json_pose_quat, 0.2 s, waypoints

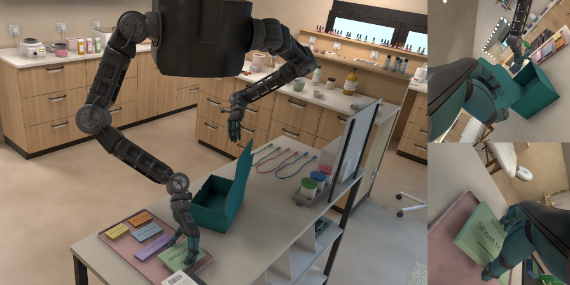R 436 -132 903, 26 -37 -89, 87 50 4, 87, tips 15 -3 125, 21 103 125, 4 96 126, -12 96 122. L -48 211 1060, 58 -3 -82, -69 51 -51, 25, tips 15 -27 124, 21 -67 125, 4 -67 125, -13 -68 122. Base. Camera 1311 -389 1770, -84 31 -45, 30 95 11
{"right": {"position": [0.436, -0.132, 0.903], "rotation": [0.210, 0.491, 0.840, -0.097], "gripper": 0.087, "thumb": [0.015, -0.003, 0.125], "index": [0.021, 0.103, 0.125], "middle": [0.004, 0.096, 0.126], "ring": [-0.012, 0.096, 0.122]}, "left": {"position": [-0.048, 0.211, 1.060], "rotation": [0.257, -0.466, 0.831, -0.162], "gripper": 0.025, "thumb": [0.015, -0.027, 0.124], "index": [0.021, -0.067, 0.125], "middle": [0.004, -0.067, 0.125], "ring": [-0.013, -0.068, 0.122]}, "base": [0.000, 0.000, 0.000]}

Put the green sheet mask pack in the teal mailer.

{"right": {"position": [0.408, -0.117, 0.940], "rotation": [0.211, 0.493, 0.839, -0.097], "gripper": 0.072, "thumb": [0.014, 0.014, 0.126], "index": [0.020, 0.087, 0.128], "middle": [0.004, 0.091, 0.126], "ring": [-0.012, 0.095, 0.122]}, "left": {"position": [-0.049, 0.211, 1.060], "middle": [0.004, -0.068, 0.125]}}
